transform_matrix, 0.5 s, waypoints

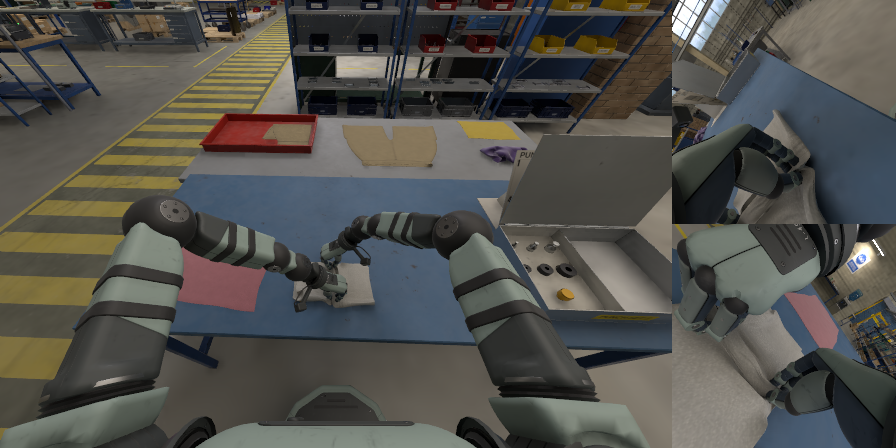R 531 16 14, 1 0 -100, -9 100 0, 0, tips 14 31 105, 20 44 106, 4 42 105, -8 33 52. L 417 1 13, 0 0 -100, -9 100 0, 3, tips 11 -26 105, 20 -41 105, 5 -42 105, -8 -33 55. Base. Head 0 49. Camera 131 0 684, 66 0 -75, 0 -100 0
right matrix: -0.996 -0.085 0.008 0.531 -0.085 0.996 -0.002 0.016 -0.008 -0.002 -1.000 0.014; gripper: 0.000; thumb: 0.014 0.031 0.105; index: 0.020 0.044 0.106; middle: 0.004 0.042 0.105; ring: -0.008 0.033 0.052
left matrix: -0.996 -0.091 0.001 0.417 -0.091 0.996 0.003 0.001 -0.001 0.003 -1.000 0.013; gripper: 0.003; thumb: 0.011 -0.026 0.105; index: 0.020 -0.041 0.105; middle: 0.005 -0.042 0.105; ring: -0.008 -0.033 0.055
base: 0.000 0.000 0.000
head: 0.001 0.849

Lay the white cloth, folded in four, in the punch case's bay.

right matrix: -0.996 -0.094 0.006 0.531 -0.094 0.996 -0.003 0.016 -0.005 -0.003 -1.000 0.047; thumb: 0.014 0.046 0.100; index: 0.018 0.037 0.103; middle: 0.004 0.036 0.102; ring: -0.008 0.034 0.048
left matrix: -0.996 -0.091 -0.003 0.417 -0.091 0.996 0.005 0.002 0.003 0.006 -1.000 0.045; gripper: 0.000; thumb: 0.014 -0.040 0.101; index: 0.018 -0.036 0.103; middle: 0.005 -0.037 0.102; ring: -0.008 -0.034 0.051
